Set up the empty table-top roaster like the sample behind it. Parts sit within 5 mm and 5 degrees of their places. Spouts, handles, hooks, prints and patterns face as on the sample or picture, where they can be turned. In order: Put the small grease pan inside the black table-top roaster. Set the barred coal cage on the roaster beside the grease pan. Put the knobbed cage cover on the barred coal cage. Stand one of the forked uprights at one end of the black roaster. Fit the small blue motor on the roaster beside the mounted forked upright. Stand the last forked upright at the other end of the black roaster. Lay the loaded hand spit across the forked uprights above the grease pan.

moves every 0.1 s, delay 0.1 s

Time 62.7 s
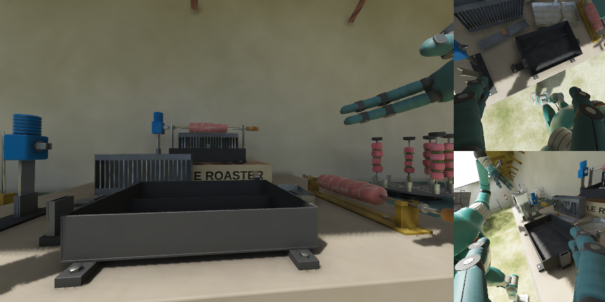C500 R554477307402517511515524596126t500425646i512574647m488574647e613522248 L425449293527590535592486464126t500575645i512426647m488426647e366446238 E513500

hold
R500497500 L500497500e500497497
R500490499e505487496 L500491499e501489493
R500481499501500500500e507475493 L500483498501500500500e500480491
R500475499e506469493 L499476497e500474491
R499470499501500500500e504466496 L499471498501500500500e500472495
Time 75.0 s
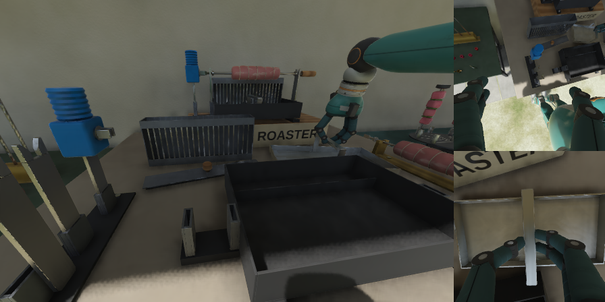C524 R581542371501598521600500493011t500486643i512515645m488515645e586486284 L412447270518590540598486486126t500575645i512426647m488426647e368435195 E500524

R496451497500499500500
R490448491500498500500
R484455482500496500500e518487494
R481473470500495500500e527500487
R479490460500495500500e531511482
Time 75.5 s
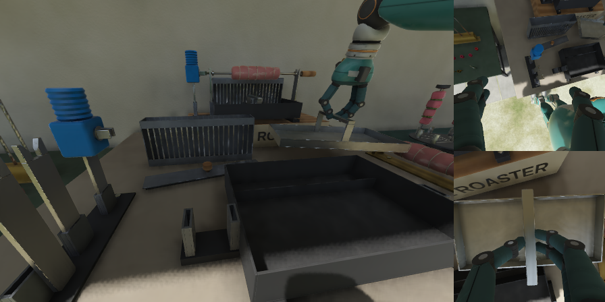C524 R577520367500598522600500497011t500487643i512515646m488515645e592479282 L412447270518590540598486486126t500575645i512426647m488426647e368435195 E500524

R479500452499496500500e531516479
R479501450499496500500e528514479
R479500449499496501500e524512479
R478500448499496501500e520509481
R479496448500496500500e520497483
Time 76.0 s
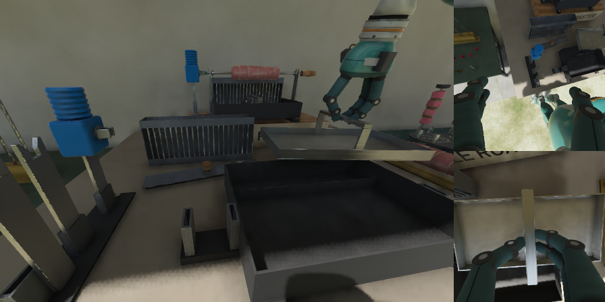C524 R565518342499598522600500505011t500487643i512515646m488515646e608485272 L412446270518590540598486486126t500575645i512426647m488426647e367435195 E500524

R478495448499497500500e517493486
R477492450499497501500e513490490
R475490451499496501500e510485494
R475495453499496501500e505490497
R476501456499497501500
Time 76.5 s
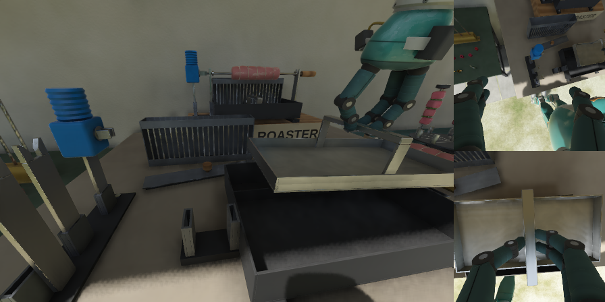C524 R552515312498598522599499513011t500487643i512515646m488515646e617481265 L412447270518590540598486486126t500575645i512426647m488426647e367435195 E500524

R483509470499498501500
R491514485
R497510495
R498503499
R499499500
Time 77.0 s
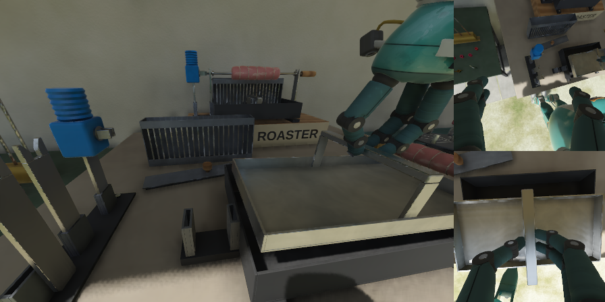C524 R547520301497598521599500515011t500487643i512515646m488515646e616484264 L412447270518590540598486486126t500575645i512426647m488426647e367435195 E500524

Rt500527484i500475487
hold
hold
R500501500500500498500
R499503500501500496500
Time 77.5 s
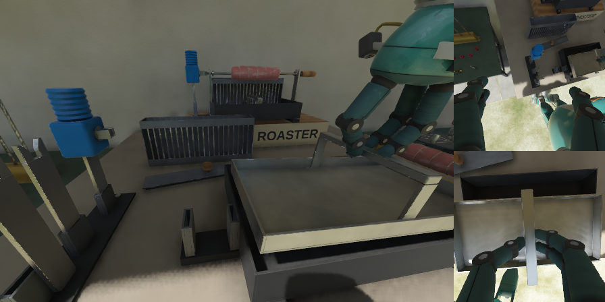C524 R546520301497598521599500515011t500487643i512515646m488515646e616484265 L412447270518590540598486486126t500575645i512426647m488426647e367435195 E500524

R499504500501501496500
R499504500501501497500
R499508500501500498500
R499512500
R500517500
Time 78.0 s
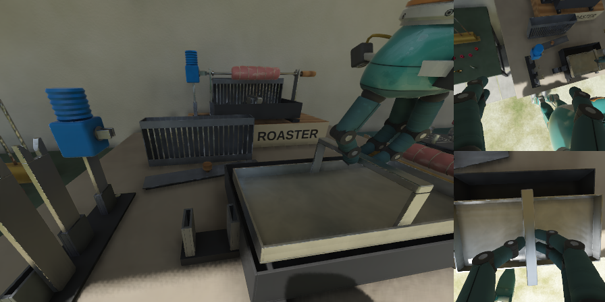C524 R546524302502597522599494514011t500487643i512515646m488515646e614486266 L412447270518590540598486486126t500575645i512426647m488426647e367435195 E500524

R500521499
R500522499
R500520499
R500515500
R500510500
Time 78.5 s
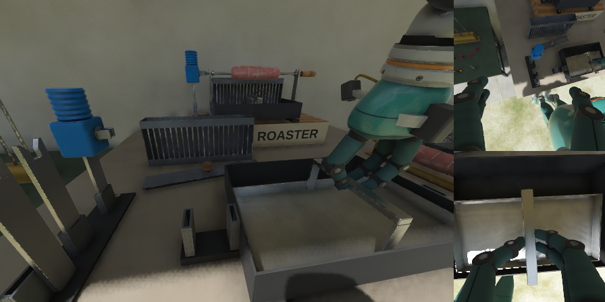C524 R546536301503597522599494514011t500487643i512515646m488515646e614493263 L412447270518590540598486486126t500575645i512426647m488426647e367435195 E500524

R500506499
R500503499
R500501500
hold
hold
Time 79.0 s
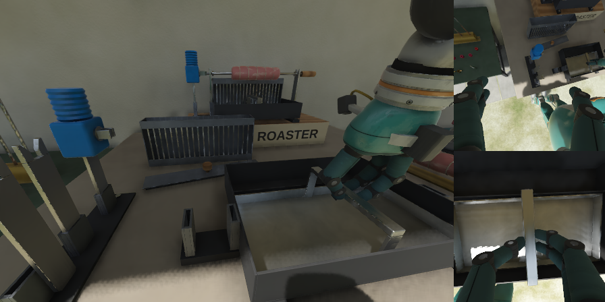C524 R546539302502597523599494515011t500487643i512515646m488515646e614494263 L412447270518590540598486486126t500575645i512426647m488426647e367435195 E500524

R500501500t500521489i500481491m500481491
Rt500507497i500493498m500493498
Rt500499500i500501500m500501500
Rt500498500i500502500m500502500
Rt500497500i500503500m500503500
Rt500497500i500504500m500504500
Rt500490501i500508500m500508500
hold
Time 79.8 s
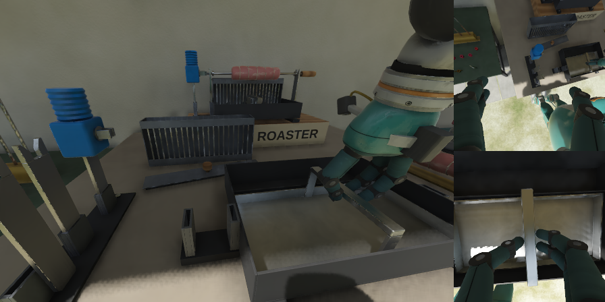C524 R546540302503597523599494514023t500480644i512521646m488521646e614494263 L412447270518590540598486486126t500575645i512426647m488426647e367435195 E500524

Rt500493502
hold
R500498500i500502501m500502501
R500492500t500499500
R500485501
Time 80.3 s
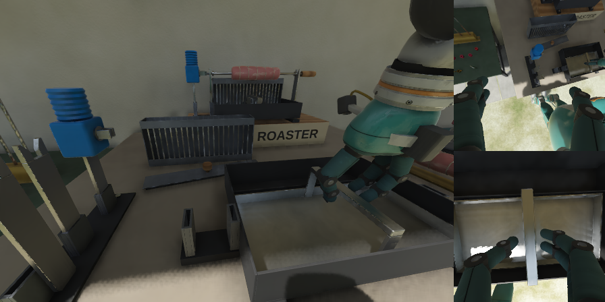C524 R546538302502597523599494514036t500473646i512526647m488526647e614493263 L412447270518590540598486486126t500575645i512426647m488426647e367435195 E500524

R501476504500499500500
R503470508501496501500t500496500i500504500m500504500e504480504
R508469519502491502500t500488500i500512500m500512500
R512473529503486503500t500480500i500520500m500520500
R514479535504484504500t500481500i500519500m500519500
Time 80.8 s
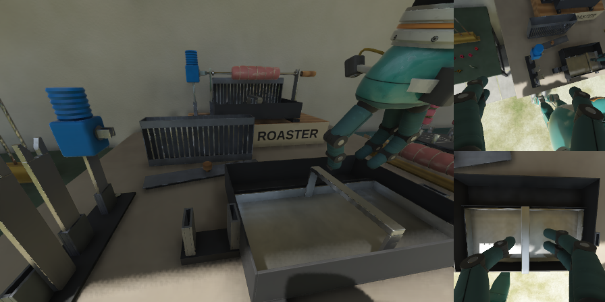C524 R548525308498597525597496524051t500465646i512534647m488534647e616486264 L412446270518590540598486486126t500575645i512426647m488426647e368435195 E500524

R514486536504483505500
R514490536504483505500
R514491536505483504500
R514491536505483504500
R514491536504482504500
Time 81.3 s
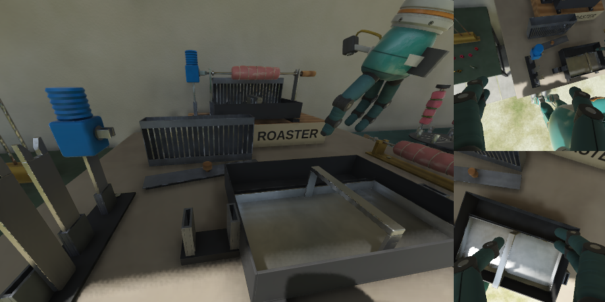C524 R556517329480594528583501555082t500450645i512549647m488549647e620482262 L412446270518590540598486486126t500575645i512426647m488426647e368435195 E500524

R514490537505482504500
R514491536505483504500
R513492535504484504500
R512491533504484504500
R510493525504488503500
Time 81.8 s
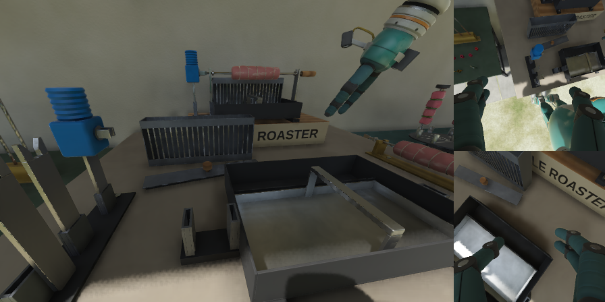C524 R563512348464589526562502579082t500450645i512549647m488549647e614481268 L412446270518590540598486486126t500575645i512426647m488426647e368435195 E500524

R507496516503492501500
R503498507
R501500502
R500501500500500500500
hold
